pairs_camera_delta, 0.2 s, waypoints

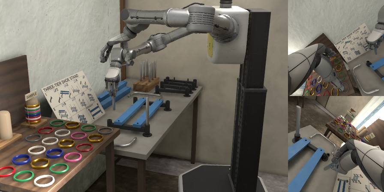R -170 -14 2080, -1 95 31, -34 29 -89, 6, tips 16 37 134, 25 58 135, 7 62 135, -11 47 60. L -129 -165 1733, -7 94 33, 95 16 -27, 104, tips 9 10 133, 25 -112 135, 6 -113 135, -11 -113 131. Base. Camera 809, 0 -95 -31

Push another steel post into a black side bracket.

R: position x=-9 y=+15 z=-49 rotation rx=+0.1 ry=-3.5 rz=-0.7 grip=-6 thumb thumb_x=-1 thumb_y=+15 thumb_z=-5 index index_x=-1 index_y=-6 index_z=-2 middle middle_x=-1 middle_y=-10 middle_z=-5 ring ring_x=+0 ring_y=+0 ring_z=+0 | L: position x=+0 y=+0 z=+0
